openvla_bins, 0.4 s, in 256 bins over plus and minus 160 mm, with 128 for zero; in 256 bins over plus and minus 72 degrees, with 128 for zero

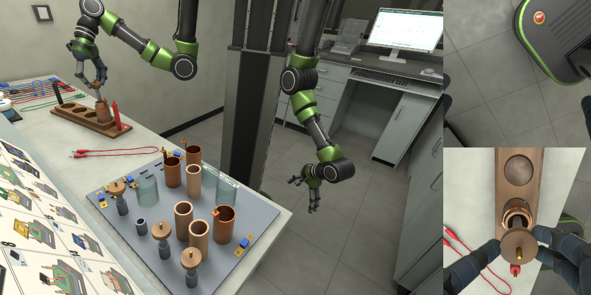R -471 -241 835, -5 82 58, 34 -53 78, 29, tips 0 -23 145, 12 23 147, -12 24 146. L 328 194 931, -11 74 67, -41 -64 65, 126, tips 0 75 145, 12 -74 147, -12 -74 147. Base. Camera 1337, 6 -83 -56

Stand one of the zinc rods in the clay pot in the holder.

126 157 147 128 128 128 30 128 128 128 128 128 128 128 128 128 128 128 128 128 128 128 255 128 128 128 128 128 128 128 128 128 128 128 128
